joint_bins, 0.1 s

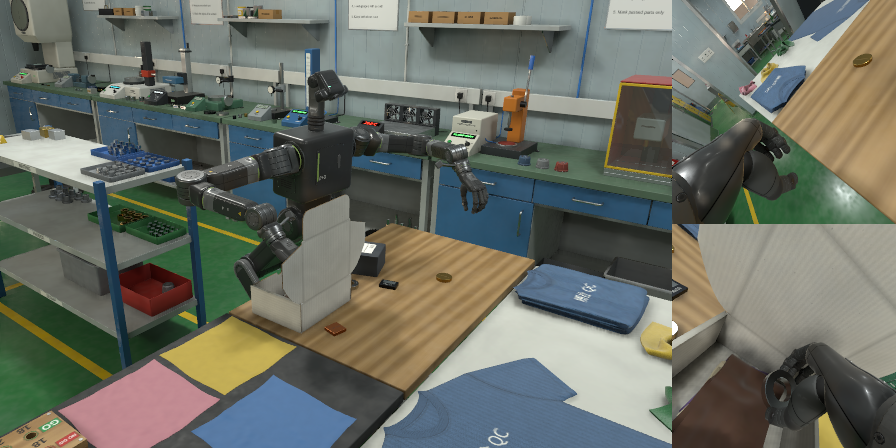R joints 113 101 -116 107 81 -40 5, 420 -507 918, 14 1 -99, 99 7 14, 54, tips 16 10 125, 21 78 125, 3 79 126, -12 73 121, -27 74 109. L joints 64 71 -58 108 72 -56 17, 510 324 943, 8 -4 -100, -94 33 -9, 30, tips 15 -24 125, 21 -69 125, 4 -69 125, -13 -70 122, -28 -72 109. Torso joints 268. Base. Camera 1434 -1524 1659, -61 70 -36, 75 66 1

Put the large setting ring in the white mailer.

126 127 126 127 127 132 129 104 128 128 128 128 128 128 128 128 128 128 128 128 128 128 128 128 128 128 128 128 128 128 78 128 128 128 128 128 128 128 128 128 128 128 128 128 128 128 128 128 128 128
